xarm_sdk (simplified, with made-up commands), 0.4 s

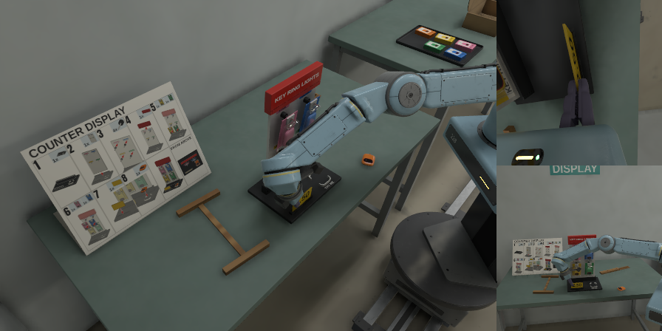R 688 122 53, -29 -26 -92, -66 75 0, 2. Base. Camera 863 776 850, -5 -71 -70, -100 7 0
arm.set_servo_cartesian([688.1, 121.8, 52.9, 180.0, -22.9, -138.5])
arm.set_gripper_position(18)
base.move(0.0, 0.0, 0.0)

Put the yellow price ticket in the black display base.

arm.set_servo_cartesian([689.2, 122.1, 46.1, 180.0, -24.8, -138.6])
arm.set_gripper_position(0)
